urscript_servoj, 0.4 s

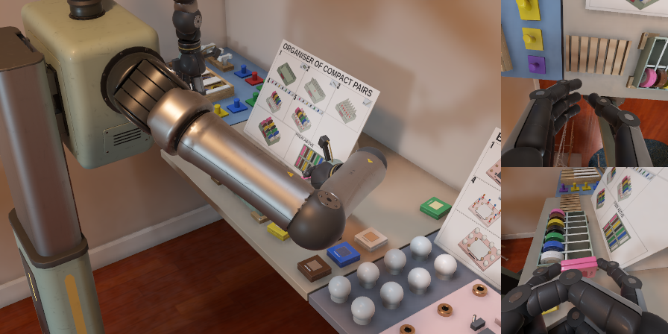R joints 39 60 -58 101 -47 22 123, 488 -137 106, 7 84 -53, 100 -6 4, 51, tips 0 -43 139, 23 -44 48, 0 26 149, -23 -45 45. L joints 116 59 -125 129 -72 3 -113, 405 291 167, 0 0 -100, 1 -100 0, 10, tips 0 15 145, 23 -13 147, 0 -13 147, -23 -13 146. Torso joints 775. Base. Camera -323 -1212 1020, 43 72 -55, 85 -53 -3
servoj([0.6836, 1.0386, -1.0118, 1.7638, -0.8140, 0.3889, 2.1513]) # right
rq_move(153) # right
set_thumb([0.000, -0.043, 0.139]) # right
set_index([0.023, -0.044, 0.048]) # right
set_middle([0.000, 0.026, 0.149]) # right
set_ring([-0.023, -0.045, 0.045]) # right
servoj([2.0306, 1.0302, -2.1849, 2.2520, -1.2608, 0.0447, -1.9773]) # left
rq_move(235) # left
set_thumb([0.000, 0.015, 0.145]) # left
set_index([0.023, -0.013, 0.147]) # left
set_middle([0.000, -0.013, 0.147]) # left
set_ring([-0.023, -0.013, 0.146]) # left
set_torso([0.775])
set_base([0.000, 0.000, 0.0000])

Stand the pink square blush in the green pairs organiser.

servoj([0.6770, 0.8848, -1.0177, 1.8109, -0.7856, 0.2019, 2.2267]) # right
rq_move(182) # right
set_thumb([0.000, -0.036, 0.138]) # right
set_index([0.023, -0.043, 0.048]) # right
set_middle([0.000, 0.013, 0.146]) # right
set_ring([-0.023, -0.044, 0.044]) # right
set_thumb([0.000, 0.014, 0.145]) # left
set_ring([-0.023, -0.012, 0.146]) # left
set_base([0.000, 0.000, -0.0004])
